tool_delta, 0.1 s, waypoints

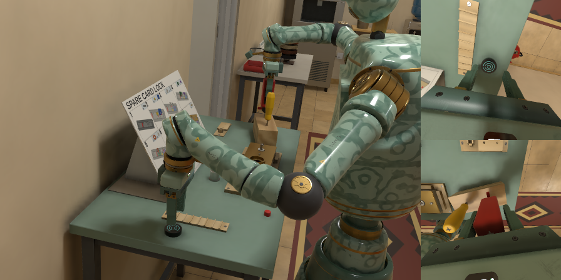R 253 437 1614, 2 100 1, 1 -1 100, 54. L -38 553 895, -1 100 0, -25 0 -97, 55. Base. Camera 613, 3 37 93, 100 -8 0

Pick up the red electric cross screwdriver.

R499499504500500500500 L500499500500500500500 B500499500
